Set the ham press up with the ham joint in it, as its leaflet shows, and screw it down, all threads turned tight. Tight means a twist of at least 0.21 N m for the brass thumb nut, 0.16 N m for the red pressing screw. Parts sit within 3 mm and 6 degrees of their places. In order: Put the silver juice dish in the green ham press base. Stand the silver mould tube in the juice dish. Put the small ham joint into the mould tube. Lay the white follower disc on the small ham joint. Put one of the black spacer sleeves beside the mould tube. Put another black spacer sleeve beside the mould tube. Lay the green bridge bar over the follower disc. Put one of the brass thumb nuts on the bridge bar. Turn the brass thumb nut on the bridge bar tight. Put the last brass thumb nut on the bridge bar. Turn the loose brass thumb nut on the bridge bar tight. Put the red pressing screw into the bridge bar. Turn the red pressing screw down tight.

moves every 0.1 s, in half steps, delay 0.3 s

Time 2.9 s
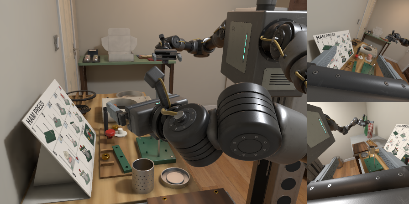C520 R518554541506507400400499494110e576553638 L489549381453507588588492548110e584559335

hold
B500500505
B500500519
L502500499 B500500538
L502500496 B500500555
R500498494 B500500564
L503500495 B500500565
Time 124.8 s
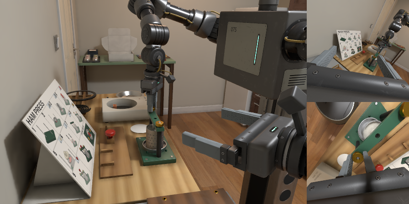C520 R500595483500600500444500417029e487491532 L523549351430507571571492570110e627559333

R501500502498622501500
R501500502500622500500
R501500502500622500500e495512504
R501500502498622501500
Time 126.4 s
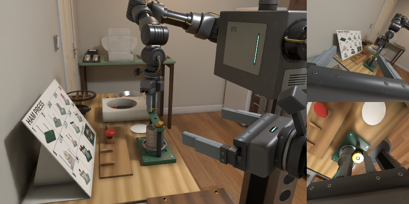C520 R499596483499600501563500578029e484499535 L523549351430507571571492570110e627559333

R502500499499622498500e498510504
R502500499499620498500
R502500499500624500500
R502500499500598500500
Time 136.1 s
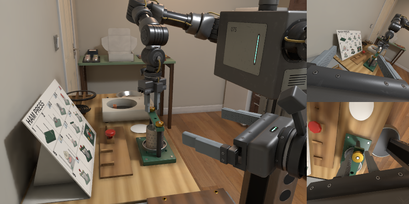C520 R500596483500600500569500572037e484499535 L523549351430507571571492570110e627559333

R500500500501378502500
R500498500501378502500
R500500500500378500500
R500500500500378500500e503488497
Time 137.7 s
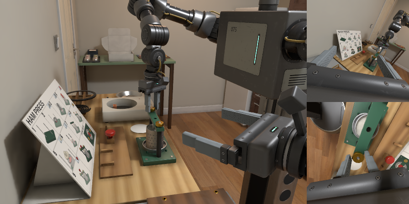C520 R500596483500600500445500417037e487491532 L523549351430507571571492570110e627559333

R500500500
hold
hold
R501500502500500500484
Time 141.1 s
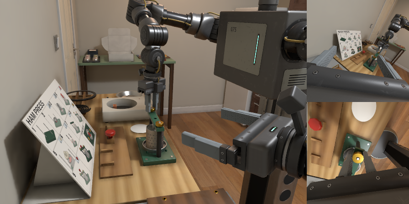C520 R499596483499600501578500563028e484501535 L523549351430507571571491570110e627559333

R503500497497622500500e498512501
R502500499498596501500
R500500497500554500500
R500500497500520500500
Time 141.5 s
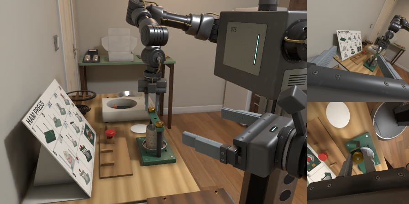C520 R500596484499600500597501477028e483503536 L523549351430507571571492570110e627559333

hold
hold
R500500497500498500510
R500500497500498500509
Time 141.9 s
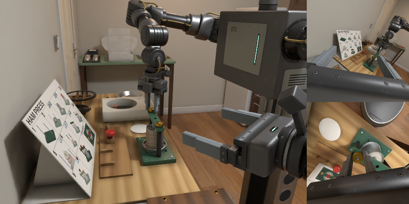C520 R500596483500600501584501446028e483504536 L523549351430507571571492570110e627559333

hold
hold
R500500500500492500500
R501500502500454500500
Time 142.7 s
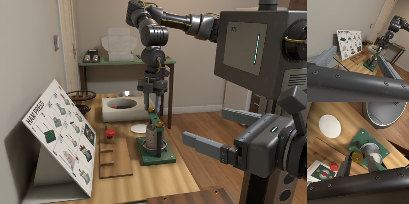C520 R500596483500600501595501470037e483503536 L523549351430507571571492570110e627559333

R501500502500378500500
R500500500500378500500e503486497
R500500500500378500500
R500500500500380500500
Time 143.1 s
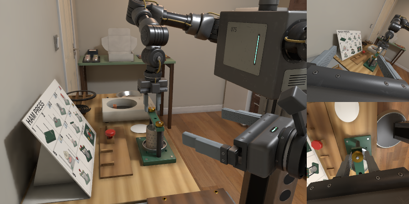C520 R500596483499600500588500548037e484501536 L523549351430507571571492570110e627559333

R501500502500378500500
R500500500500378500500e505484493
R498500501501378502500
R500498500501380502500
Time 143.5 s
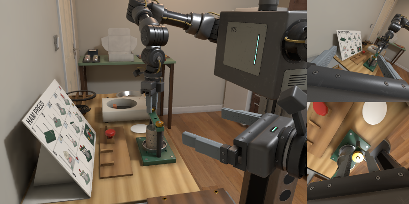C520 R500596483500600500527500596037e484499535 L523549351430507571571492570110e627559333

R501500502500378500500
R500500500500378500500
R498500501500378500500e505488496
R500500500500378500500
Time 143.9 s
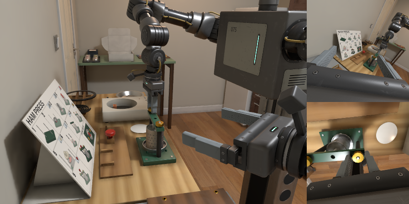C520 R500596483499600500458499591037e485497534 L523549351430507571571492570110e627559333

R500498500500378500500
R500500500500378500500
R500500500500378500500e505486493
R500500500500378500500
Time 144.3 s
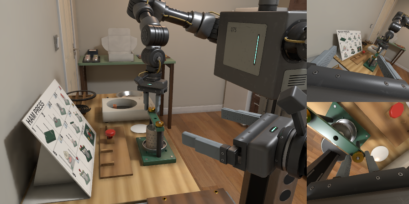C520 R500596483500600500402500522037e486495533 L523549351430507571571491570110e627559333

R500498500500378500500
R501500502501378502500
R500500503501378502500e506488489
R500500500502378499500
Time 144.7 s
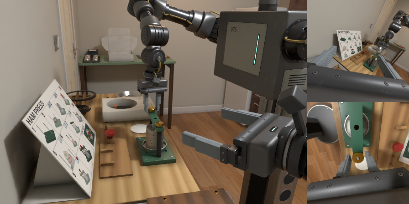C520 R500596483500600500411499454037e486493532 L523549351430507571571492570110e627559333

R500498500502386499500
R500500500500424500500
R500500500500466500500
hold
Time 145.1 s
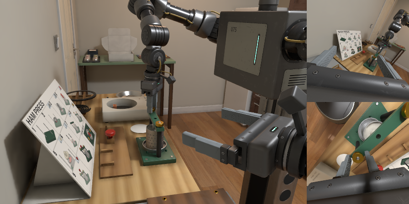C520 R500596483500600500481500402037e487490531 L523549351430507571571492570110e627559333

hold
hold
R501500502500500500483
hold
hold
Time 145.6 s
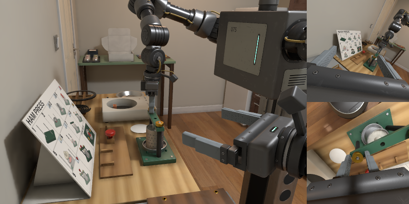C520 R500596483500600500496500400037e487490531 L523549351430507571571492570110e627559333

hold
R500500500500524500500
R500500500500568500500e498502501
R500500500498606501500
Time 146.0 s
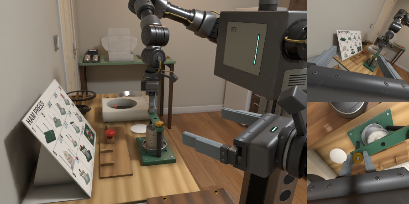C520 R500596483500600500496500400029e487490531 L523549351430507571571492570110e627559333

R500500500498622501500
R500500500498624501500e495512507
R500500500497624500500
R501500502498624501500
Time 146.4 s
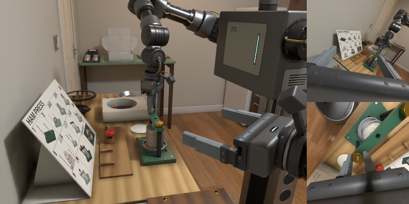C520 R500596483499600501451500413029e487491531 L523549351430507571571492570110e627559333

R501500502498626501500e497510505
R501500502500626500500
R501500502500624500500
R501500502498622501500
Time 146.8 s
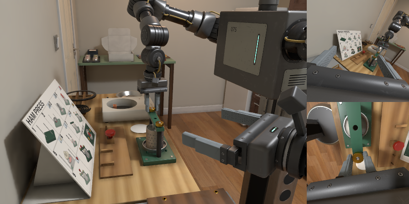C520 R500596483500600500401500487029e486494532 L523549351430507571571491570110e627559333

R501500502498622501500e498506501
R501500502500624500500
R504500502500624500500
R504500502500624500500
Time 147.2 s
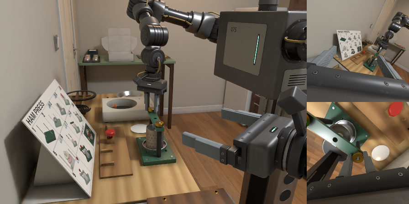C520 R499596483499600500416500555029e485496533 L523549351430507571571491570110e627559333

R503500500500624500500
R503500500499624498500e498510501
R503500500499624498500
R504500499499624498500
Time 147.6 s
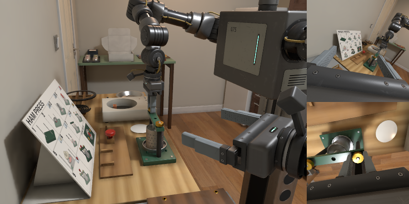C520 R499597483499600500483500599029e485497534 L523549351430507571571491570110e627559333

R504500499498622501500
R504500499498624501500e497510503
R503500497497624500500
R503500497497624500500
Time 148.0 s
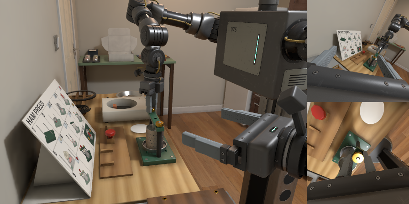C520 R499597483499600501568500573029e484500535 L523549351430507571571491570110e627559333

R503500497497624500500e498510504
R502500499499600498500
R501500502499558498500
R501500502500520500500
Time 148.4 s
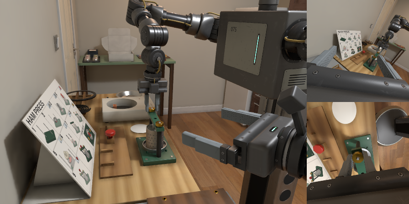C520 R500597483499600500600501501030e483502536 L523549351430507571571492570110e627559333

hold
hold
R503500500500500500510
R503500500500500500508
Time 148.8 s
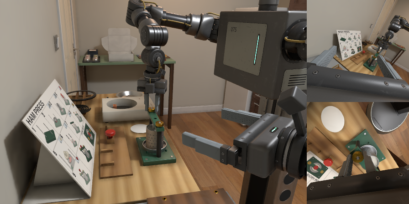C520 R500597483499600500597501475029e483503536 L523549351430507571571491570110e627559333

hold
hold
R498496501
R498482501
R496464501500498500500
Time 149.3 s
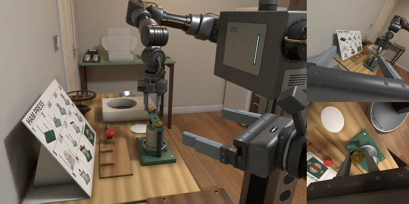C520 R500597483499600500597500475037e483503536 L523549351430507571571492570110e627559333

R486456499500488500500e511452504
R473458497500476500500e515442502
R465474496500460500500e513454502
R460488497500446500500e507480502
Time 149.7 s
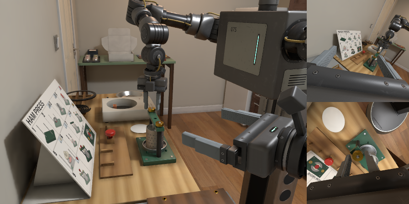C520 R499592483499600500597500476037e484498537 L523549351430507571571491570110e627559333

R460500497502438499500
R460506497500436500503
R462510496500436500500
R463510498500434500503
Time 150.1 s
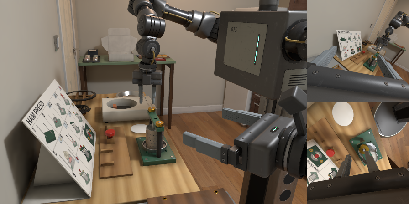C520 R493588482499600500600501504037e486492537 L523549351430506571571492570110e627559333

R463510498501434502500
R463512498500434503503e502496490
R463514498498434501500
R465516499500434500504
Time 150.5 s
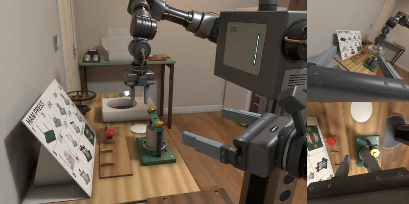C520 R486590482500600500589500545043e486493537 L523549351430507571571492570110e627559333

R466516498500436500500
R466518498500436500503
R465520496500434500500
R466520498500434500503e501502480
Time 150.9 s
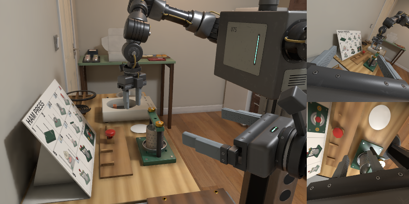C520 R479592481500600500562500579050e486494535 L523549351430507571571492570110e627559333

R466520498498436501500e501504483
R466520498500436503500e496518490
R467522499501436502500
R466524498500434500500e494528490
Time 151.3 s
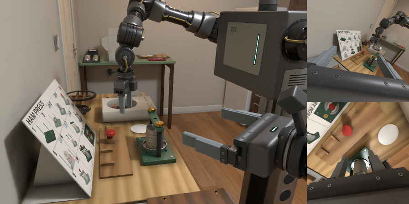C520 R472596481500600500523500597056e486494531 L523549351430507571571492570110e627559333

R466524498500434500500e495526491
R465526496498436501500e493534492
R462536496498442501500e494542487
R459548496500450500500e493556483
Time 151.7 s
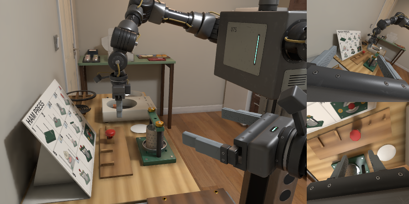C520 R465601480500600500480500598056e485500530 L523549351430507571571492570110e627559333

R469554498500468500500e494558484
R482550500e495548494
R493532501
hold
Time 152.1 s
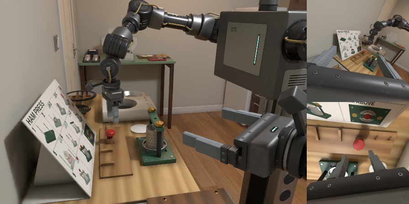C520 R458608479500600500446500584056e484509527 L523549351430507571571492570110e627559333

hold
hold
hold
R501512502
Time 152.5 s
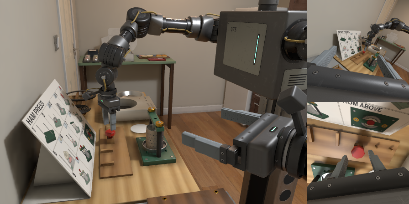C520 R457613479500600500444500583056e483513526 L523549351430507571571492570110e627559333

R501524502
R503536503
R498538501
R500532500
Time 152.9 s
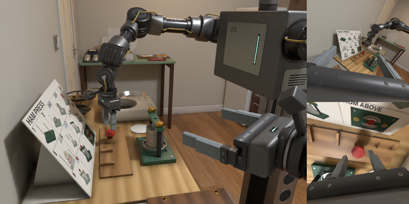C520 R457614479500600500444500583056e483513526 L523549351430507571571492570110e627559333

R500524500
hold
R501504502
hold
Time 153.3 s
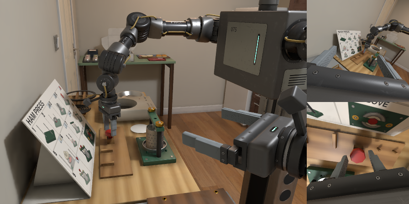C520 R457621479500600500444500583056e483519525 L523549351430507571571492570110e627559333

R501500502500500500477
R500500500
hold
hold
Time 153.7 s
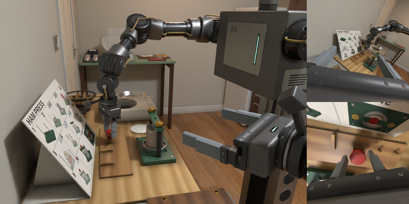C520 R457622480500600500444500583056e483519525 L523549351430507571571492570110e627559333

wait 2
R500482500
R501462502
R507436499500498500500
R517424495500490500500
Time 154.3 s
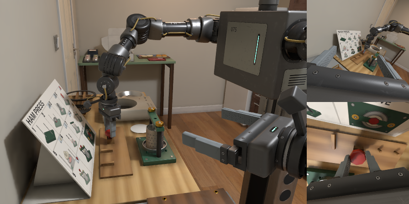C520 R457622480500600500444500583041e483518525 L523549351430507571571492570110e627559333

R535422488500464500500
R552430486502436499500
R559442482502418499500
R559452482502412499500
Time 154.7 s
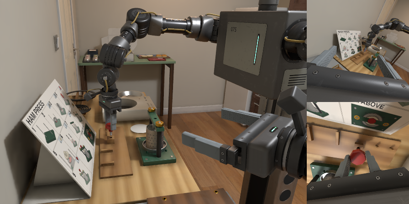C520 R459610479499600500440500580041e483508528 L523549351430507571571492570110e627559333

R558458484500412500500e516442488
R558460484500412500500
R559460482500412500500
R559460482502414499500
